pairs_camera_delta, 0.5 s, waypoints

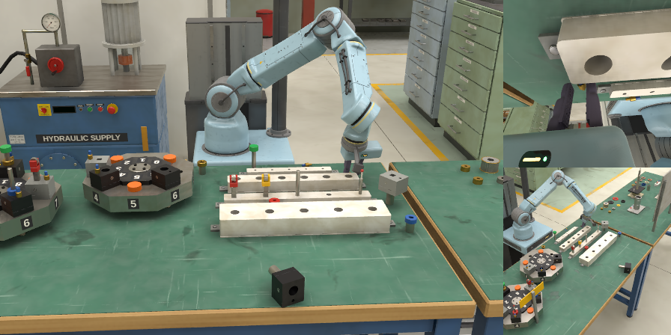R 269 10 1550, -5 77 63, -98 9 -19, 21. Base. Camera 655, 0 -92 -40

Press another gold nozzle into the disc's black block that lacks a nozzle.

position x=+4 y=+7 z=+6 rotation rx=-0.1 ry=+0.0 rz=-0.1 | base forward=+0 left=+0 turn_left=+0.0
